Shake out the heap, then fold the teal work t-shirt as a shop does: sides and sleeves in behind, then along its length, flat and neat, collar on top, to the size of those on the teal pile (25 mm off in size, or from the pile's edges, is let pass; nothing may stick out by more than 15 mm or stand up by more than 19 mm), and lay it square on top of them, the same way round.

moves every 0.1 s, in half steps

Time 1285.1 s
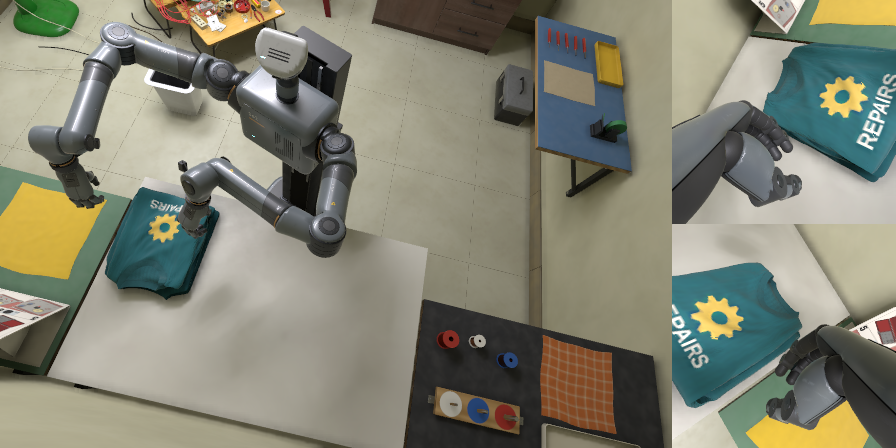C567 R354773382491593536520537409028t517525624i526569625m506569625r485569621e374718471 L435774363524593527562464570029t517476624i526431624m506431625r485431621e524720331

R499490570514482501500 L528490565511506491500
R500494548510488501500 L519494545508504493500
R500498523507494500500 L510498522
R500500507 L503500505
hold
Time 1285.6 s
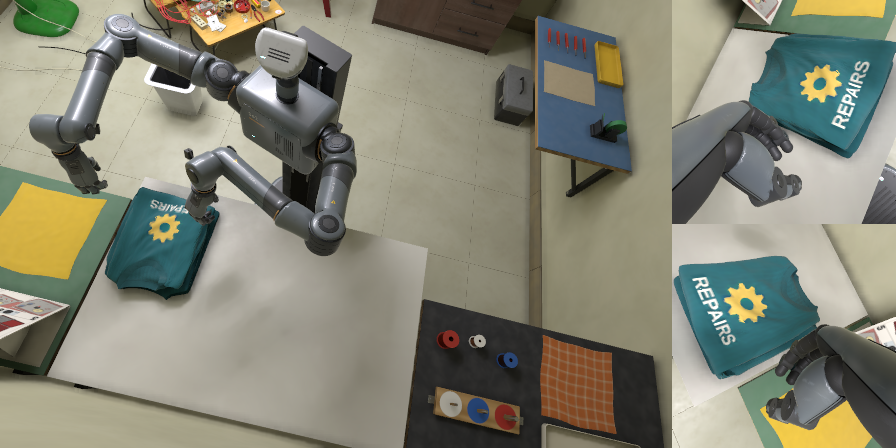C567 R354772391488590541527543414028t517525624i526569625m506569625r485569621e375716477 L439773372529591530562458567029t517476624i526431624m506431625r485431621e524718332

hold
R500500500
hold
Li500499500
Lt515495500i501488501m500495501r500499500
Lt540475492i503467498m500474504r499487502
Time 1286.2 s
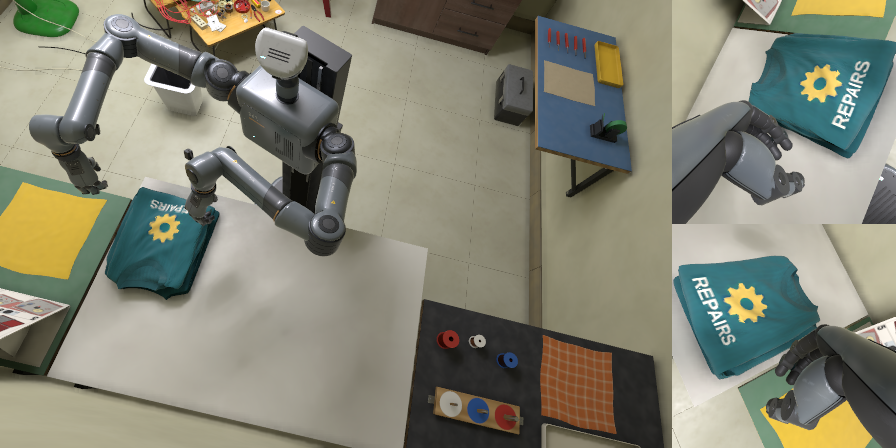C567 R354772391488590541527543414028t517525624i526569625m506569625r485569621e375716477 L439773372529591530562458567032t527473624i526423625m506427626r485430621e523718332

Lt549456477i506445486m500444496r496461499
Lt534443462i506444474m500433482r495446490
Lt500443458i504466480m500449476r494443474
Lt488464473i502486489m500478485r496464477
Lt488485490i501495494m500492492
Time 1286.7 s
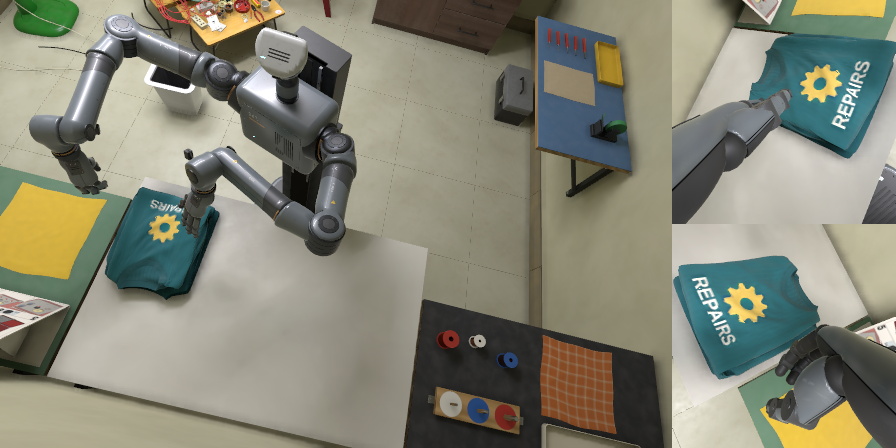C567 R354772391488590541527543414028t517525624i526569625m506569625r485569621e375716477 L439773372529591530562458567027t563400576i533361601m506352607r478358599e523718332

Lt494495498m500495494
L501500502500502500500t496497499i500497496m500495495
L504506507498506504500
L509512516494510510500t499499499
L513518523491516517500
